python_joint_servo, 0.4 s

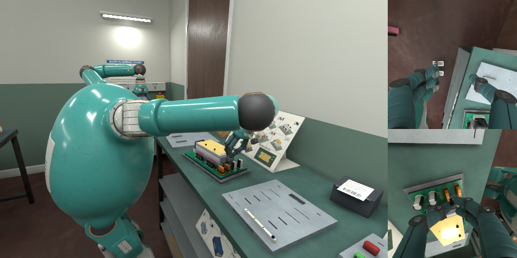R joints 92 81 -79 102 -60 79 47, 428 -256 126, -18 31 -93, -96 13 23, 4, tips 0 -10 146, 12 10 147, -12 13 146. L joints 108 123 -80 132 -66 94 32, 267 405 219, -1 0 -100, 100 0 -1, 62, tips 0 41 146, 12 -38 146, -12 -38 146. Torso joints 466. Base. Camera -145 -787 482, 54 78 -31, 83 -56 2
right.servo_j([1.614, 1.420, -1.381, 1.785, -1.049, 1.377, 0.816])
right.gripper.move(0.004)
right.move_thumb(0.000, -0.010, 0.146)
right.move_index(0.012, 0.010, 0.147)
right.move_middle(-0.012, 0.013, 0.146)
left.servo_j([1.878, 2.149, -1.398, 2.306, -1.154, 1.634, 0.567])
left.gripper.move(0.062)
left.move_thumb(0.000, 0.041, 0.146)
left.move_index(0.012, -0.038, 0.146)
left.move_middle(-0.012, -0.038, 0.146)
torso.move(0.466)
base.move(0.000, 0.000, 0.000)

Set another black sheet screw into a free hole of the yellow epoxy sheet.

right.servo_j([1.712, 1.108, -1.384, 1.572, -1.059, 1.451, 0.790])
right.gripper.move(0.002)
right.move_thumb(0.000, -0.009, 0.145)
right.move_index(0.012, 0.008, 0.146)
right.move_middle(-0.012, 0.012, 0.146)
left.servo_j([1.876, 2.148, -1.400, 2.307, -1.155, 1.632, 0.567])
left.move_thumb(0.000, 0.040, 0.146)
left.move_index(0.012, -0.039, 0.146)
left.move_middle(-0.012, -0.039, 0.146)
